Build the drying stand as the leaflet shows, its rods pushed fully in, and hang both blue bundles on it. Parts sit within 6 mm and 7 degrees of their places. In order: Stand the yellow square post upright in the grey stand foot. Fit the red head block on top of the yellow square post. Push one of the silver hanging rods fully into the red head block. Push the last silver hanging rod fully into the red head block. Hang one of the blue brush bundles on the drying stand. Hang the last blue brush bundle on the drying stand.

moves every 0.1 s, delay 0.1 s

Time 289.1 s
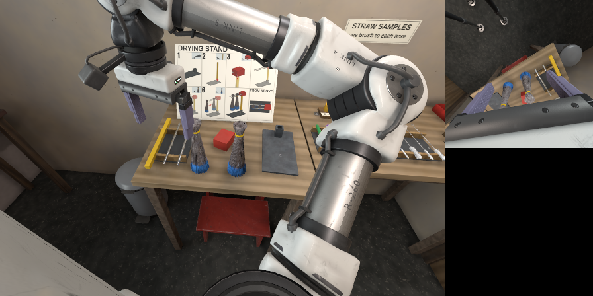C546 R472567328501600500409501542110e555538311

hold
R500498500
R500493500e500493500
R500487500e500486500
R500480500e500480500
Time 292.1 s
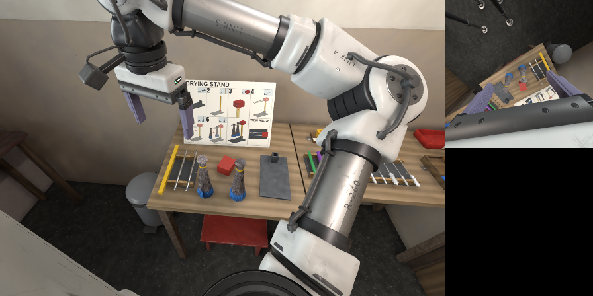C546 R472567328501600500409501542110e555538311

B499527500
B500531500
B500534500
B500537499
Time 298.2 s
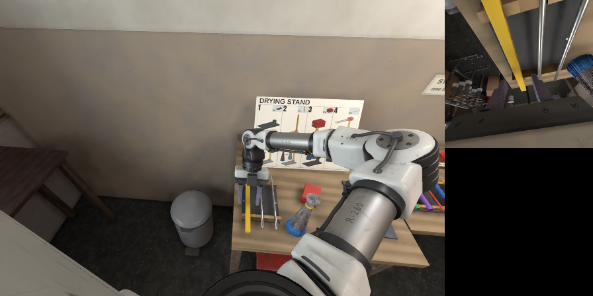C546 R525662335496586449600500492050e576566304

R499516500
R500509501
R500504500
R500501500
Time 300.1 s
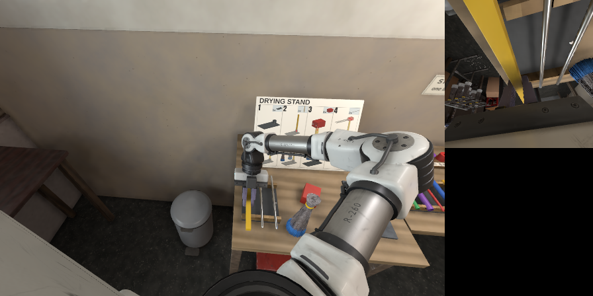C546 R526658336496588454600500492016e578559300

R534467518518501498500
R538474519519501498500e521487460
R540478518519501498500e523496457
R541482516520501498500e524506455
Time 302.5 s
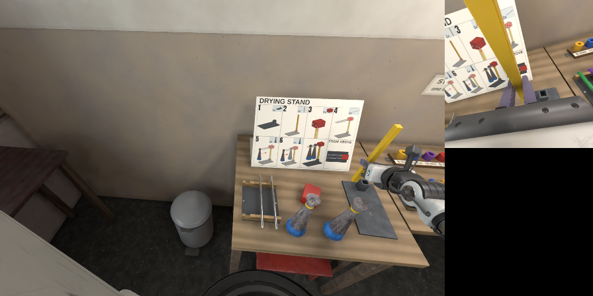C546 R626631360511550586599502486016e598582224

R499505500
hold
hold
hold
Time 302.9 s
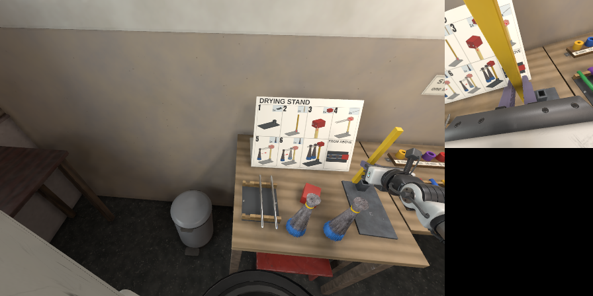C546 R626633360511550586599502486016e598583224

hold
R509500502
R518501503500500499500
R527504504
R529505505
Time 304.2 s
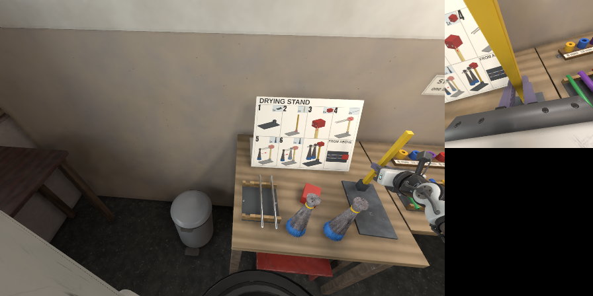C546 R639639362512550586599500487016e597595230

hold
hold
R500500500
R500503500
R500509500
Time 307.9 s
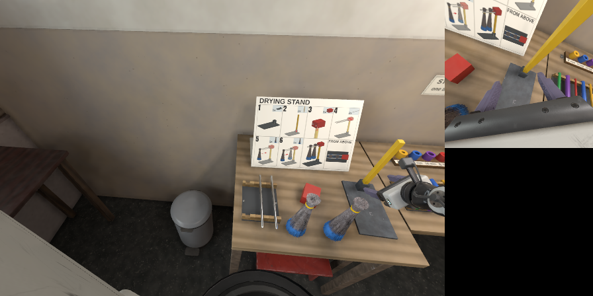C546 R627637341506576565579457543076e596577219

R474492496482469481500
R473495499482468483500
R473497500482467484500
R472498502483466486500
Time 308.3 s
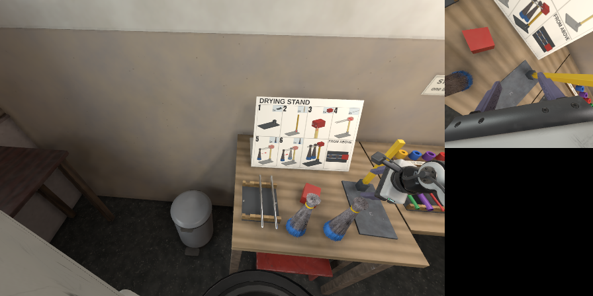C546 R616635340502589546538457582076e598567226

R471500503484465488500
R471503505484464490500
R470505506484463492500
R470508507484463494500
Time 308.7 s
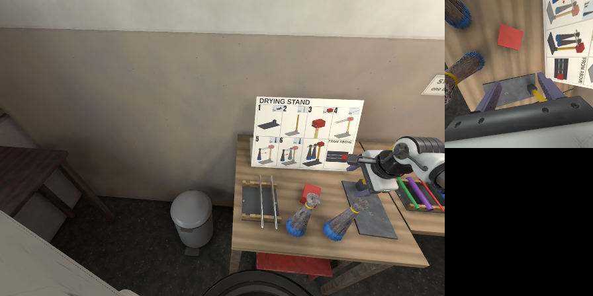C546 R605635342498597525486475596076e598562239

R470512508485463496500
R469516510486462498500
R470521511486462500500
R472527510486463502500
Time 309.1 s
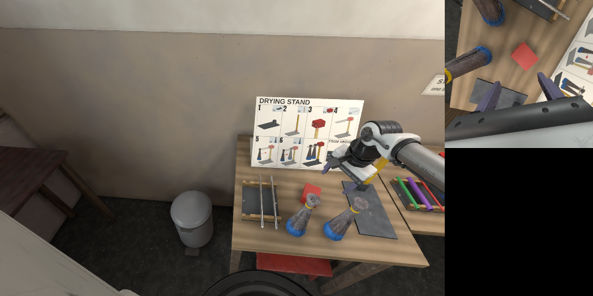C546 R592642345494600502437495577076e598564256

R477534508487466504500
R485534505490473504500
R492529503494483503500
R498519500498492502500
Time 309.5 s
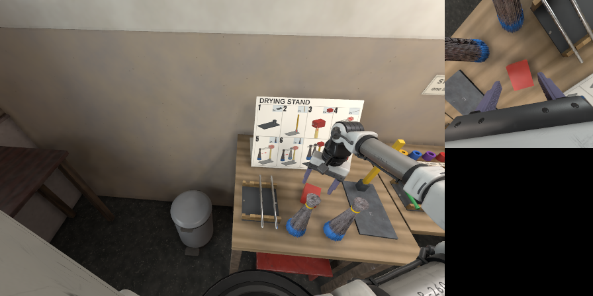C546 R586653348492599485413500550076e596570269

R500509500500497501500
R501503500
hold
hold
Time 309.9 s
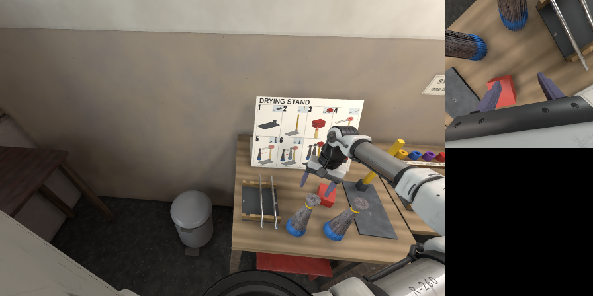C546 R585657348491598484411499545076e596574271

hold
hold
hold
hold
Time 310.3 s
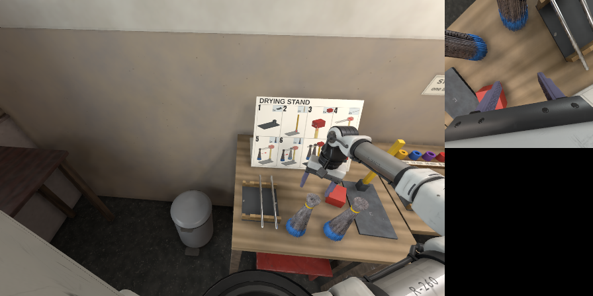C546 R585657348491598484411499545076e596574271

R505499500500511499514
R510499501501522498500
R514499501502530497500
R515499501502533498500
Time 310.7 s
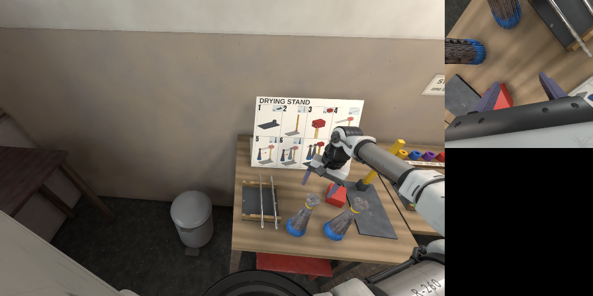C546 R589657348490599488426501567090e596573269

R516498501501535499500
R516498501501536499500
R516499502501536499500
R516499502501536500500
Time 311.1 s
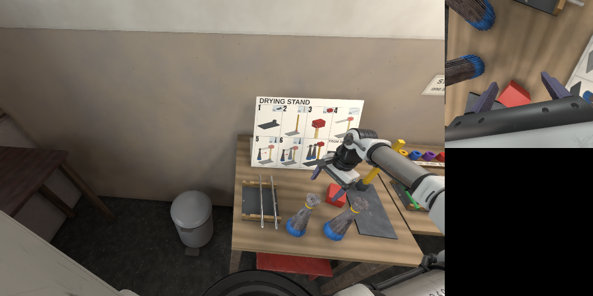C546 R595656349488599495468501595090e597573265

R518499501501536501500
R519500501501536502500
R520501501500534503500
R520502501500530503500
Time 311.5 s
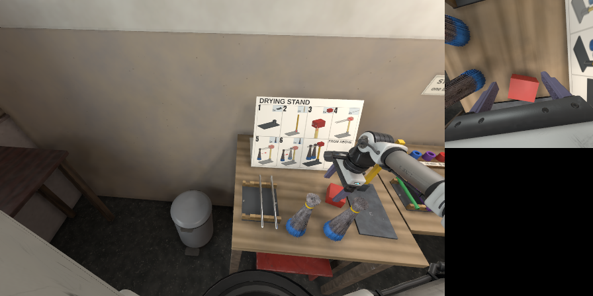C546 R603656349485599502518500598090e598573262

R517503501500524502500
R513503500500517501500
R508502500500509501500
R504501500
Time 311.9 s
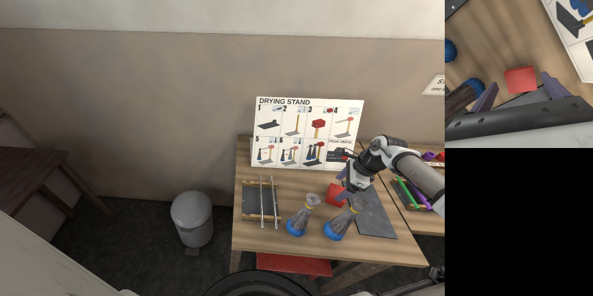C546 R608657349484598506543501590090e598574261

hold
hold
hold
R500510500
R500519500500501499500
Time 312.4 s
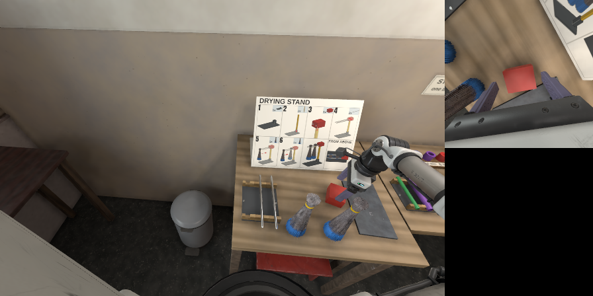C546 R609657349484598507543501590090e598575261

R500524500
R500522500
R500518500
R500514500e499505501
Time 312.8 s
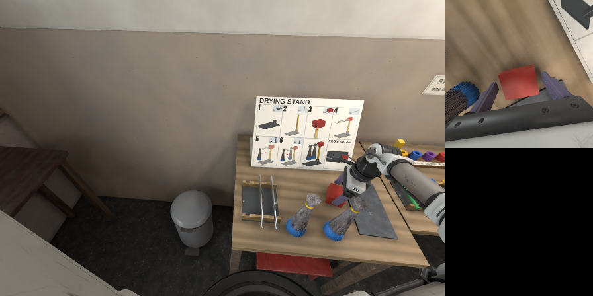C546 R609667350484599507544501590090e598580263

R500508500e501500502
R500503500
hold
hold
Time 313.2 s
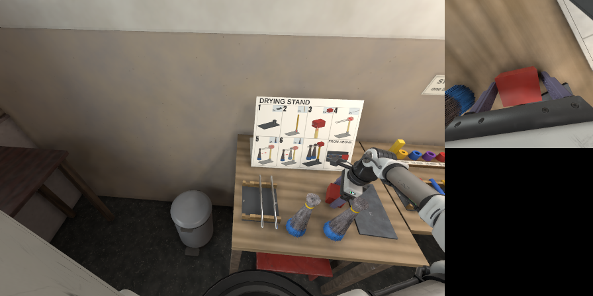C546 R609670349484599507544501590090e598580263

R500500500500500500460
R500500500500500500460
R500500500500500500460
hold
R500500500500500500460
R500500500500500500460
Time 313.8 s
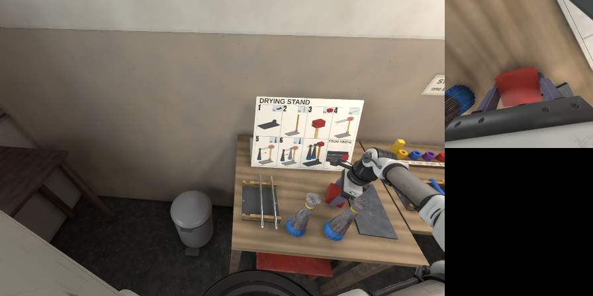C546 R609670349484599507544501590070e598580263

R500500500500500500490
R500500500500500500490
R500495500500501500490
R500485500
R500476500500504500500
R500476500499509500500
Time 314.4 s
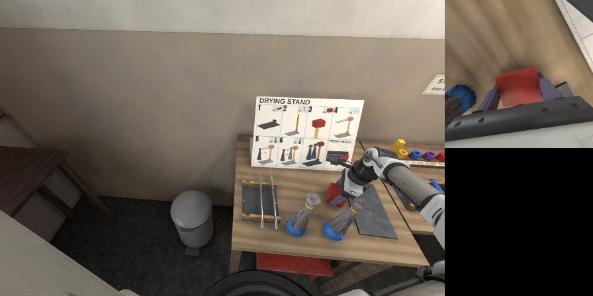C546 R609666349484599507545501589070e598577262

R500477501497515500500
R500478501497518499500
R499477502497519499500
R499478502497519499500
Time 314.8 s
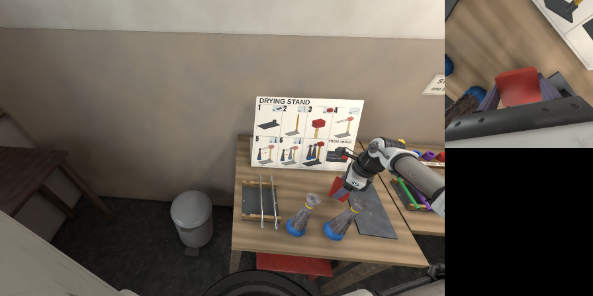C546 R608657350487599507563503578070e598570262

R499478503497519499500
R499480503497519499500
R498481503497519499500
R499481504497520499500
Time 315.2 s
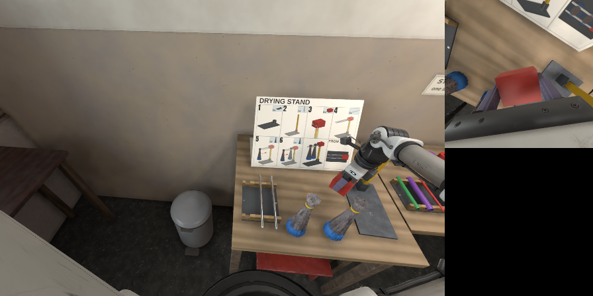C546 R608650351490599505580505560070e597565263

R499481504498520499500
R500481504498519499500
R500481504498519499500
R500482504498519499500
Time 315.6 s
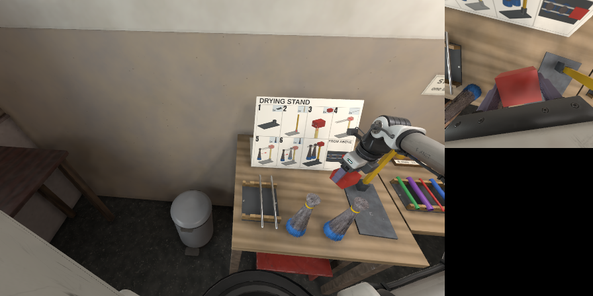C546 R608642353493600504595505532070e595557265

R500483504498520499500
R500483504498520498500
R501482504499519498500
R501482504499519498500
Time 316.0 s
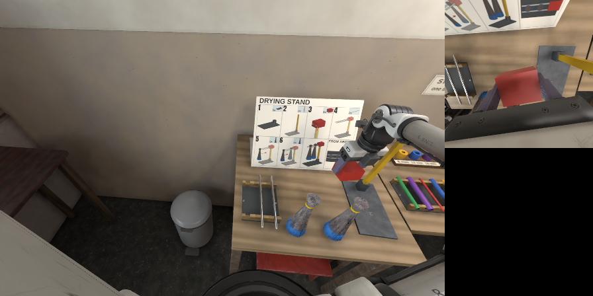C546 R608635354497600503600503504070e593552267

R502482504499520499500
R501483504499520499500e498497503
R502483504499519498500e499499502
R502484504499519498500e500502502
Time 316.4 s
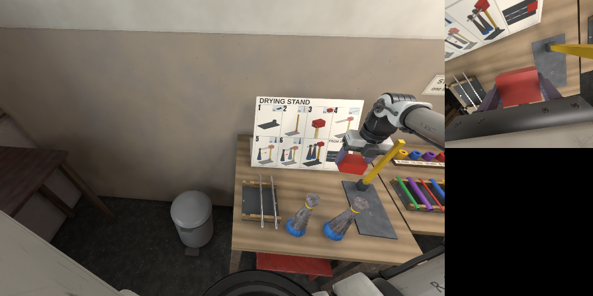C546 R609628356500600502597501476070e592549268

R503482504500519498500e500501502
R503483503500520498500e498496503
R504483503500520498500e497495504
R503483504500519498500e498498504
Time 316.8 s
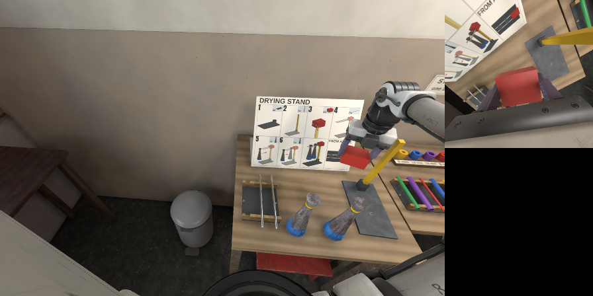C546 R610622357503600501586498449070e591548270

R504484504500519498500e498499504
R504483503500520498500e497496505
R505483503500520498500e498499504
R504482503501519498500e500502504
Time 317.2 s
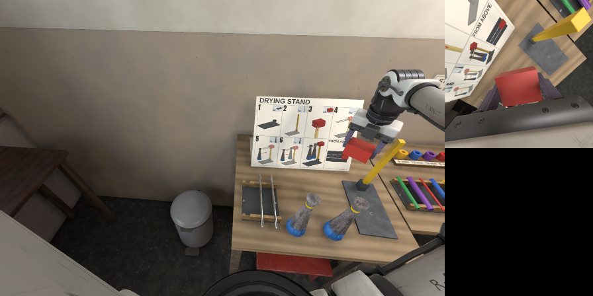C546 R612615359507600500568495427070e590548271

R505483503501519498500e498498505
R506483503501519498500e496494506
R507482503501520498500e498500507
R508483503501520497500
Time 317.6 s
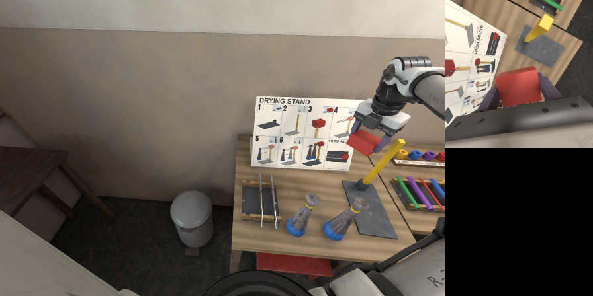C546 R614609360509600499549495413070e590547273

R510484503501519497500
R511483503501519497500
R512483502502519498500
R514485501502519497500
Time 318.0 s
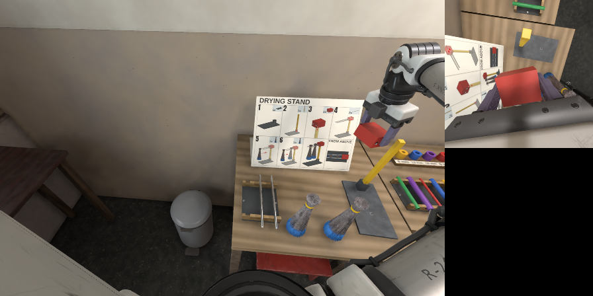C546 R618602362513599497519495402070e587546277

R517487500502519497500
R518490499502518497500
R518493498502515498500
R519496497501510499500
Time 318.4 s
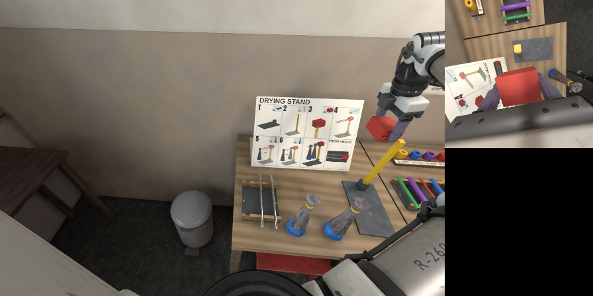C546 R625597362516599496493497400070e586545279

R516500498501505499500
R508505499
R502506500
R500504500
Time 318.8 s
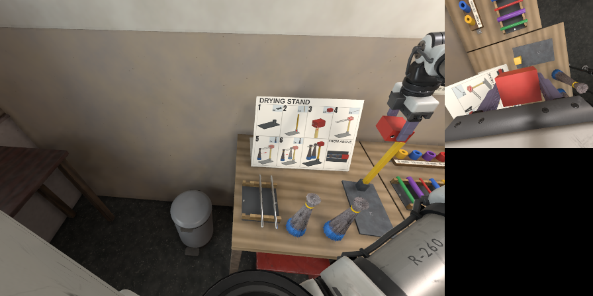C546 R630599361517599496486499401070e586547280

hold
R499500500
hold
hold
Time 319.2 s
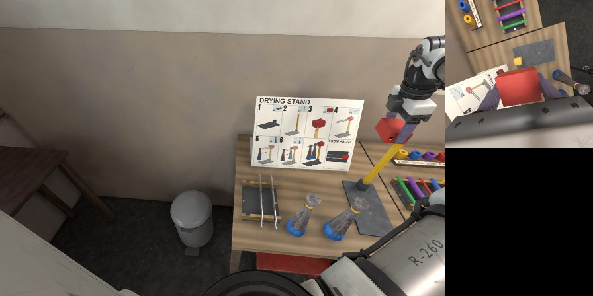C546 R630600361517599496486499401070e586547280

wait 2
R507499498
R515499497
R521500496
R522500497
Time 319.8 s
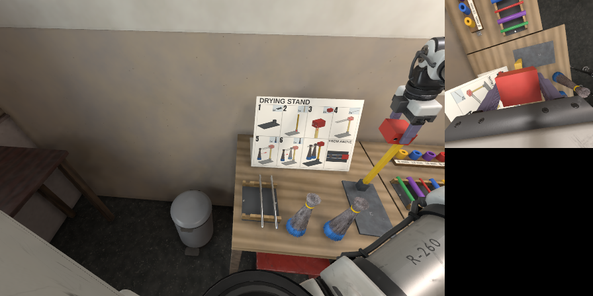C546 R635600360516599496486499401070e586549282

R518500497
R512500498
R505502499
R502504500
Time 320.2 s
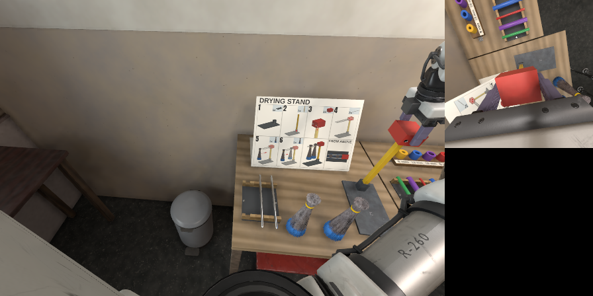C546 R641601360517599496486499401070e586551284

R500506500
R499506500
R499504500
hold
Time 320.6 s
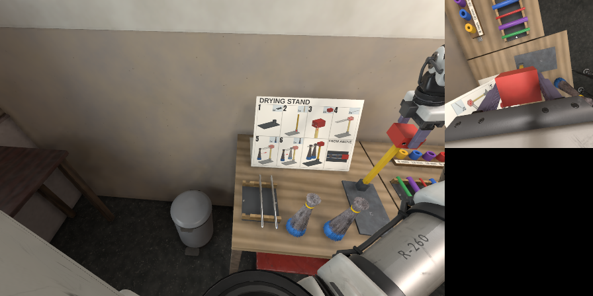C546 R641604360517599496486499401070e587552283

hold
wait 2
R500504500
R500511500
R500514500
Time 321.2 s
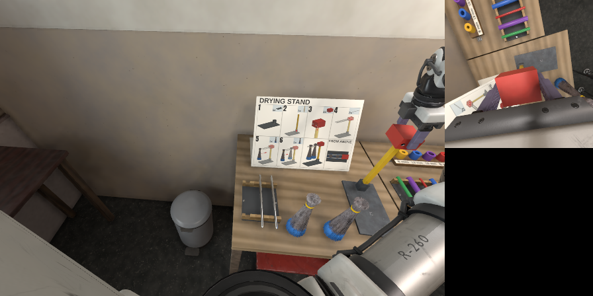C546 R641606360517599496486499401070e587553283

R500512500
R499506499
hold
hold
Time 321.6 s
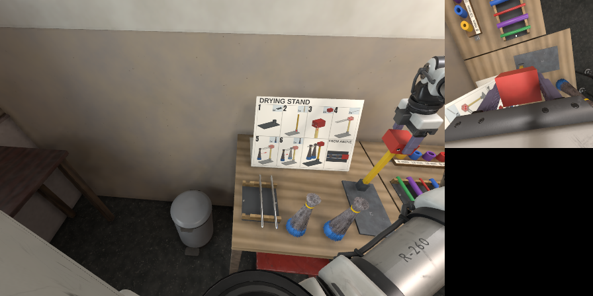C546 R641609360517599496486499401070e588554282

hold
R500500500500500500514
hold
hold
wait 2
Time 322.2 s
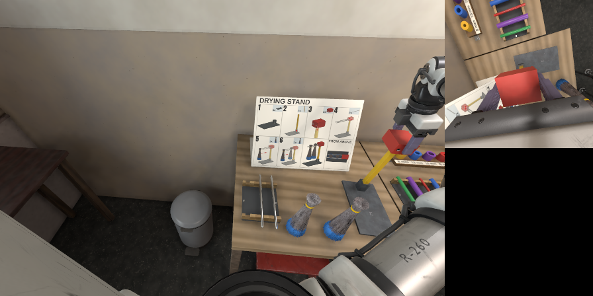C546 R641609360517599496486499401083e588554283

hold
R500498500
R500485500
R499471500
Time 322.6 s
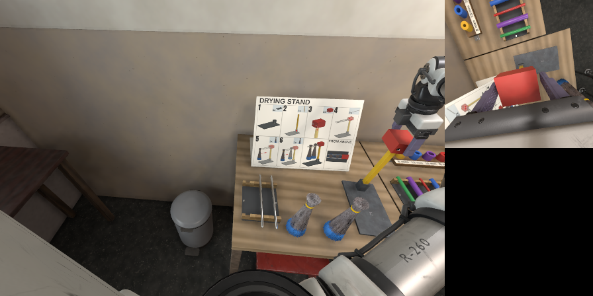C546 R641609360517599496486499401084e587553283

R493466500501497500500
R484471500502493501500
R469483500503487501500
R454495499504483501500e512491460
